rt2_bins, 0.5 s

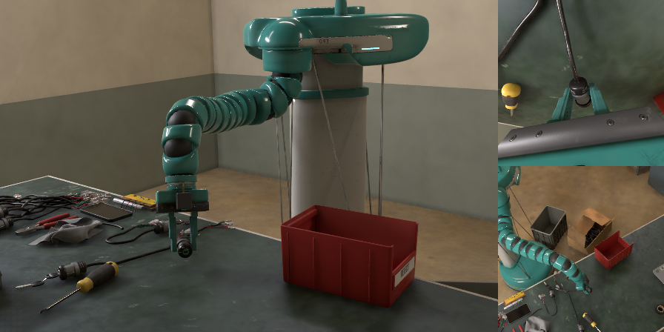R 774 -505 52, 35 -1 -94, -15 99 -7, 31. Camera 2008 -444 548, -96 7 -25, 8 100 -3

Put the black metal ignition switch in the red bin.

0 134 135 219 117 105 124 205
